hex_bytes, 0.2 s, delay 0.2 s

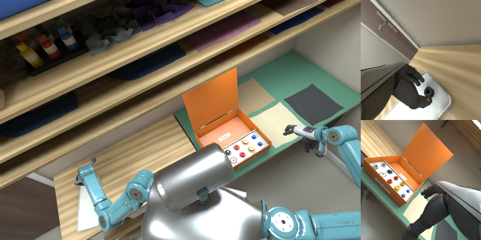R 396 915 428, 0 100 0, -55 0 83, 96, tips 15 -12 123, 21 106 124, 4 106 125. L -753 1134 355, 0 100 0, 100 0 8, 40, tips 15 -19 124, 21 -74 125, 4 -75 125. Base. Camera 1178, -13 83 55, 99 16 0

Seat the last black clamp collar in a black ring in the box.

80080080080080080000080080080080080080080080080080480B83D80080080093D800800800800800800800800800800800800
